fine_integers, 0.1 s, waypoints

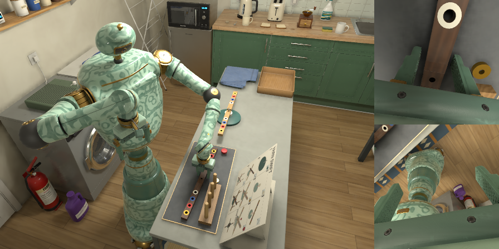R 371 -225 442, 0 0 -100, 0 -100 0, 110. L 423 105 22, 0 2 -100, 93 36 0, 46. Base. Camera 994 -567 1127, -54 54 -65, 72 69 -3
37062,-22536,44245,-31400,-14,21,11000,42340,10471,2201,-17624,-25830,-212,4569,0,0,0

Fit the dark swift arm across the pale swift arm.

37022,-22493,44260,-31418,-8,12,11000,42368,10507,2283,-17566,-25917,-203,568,18,-6,3
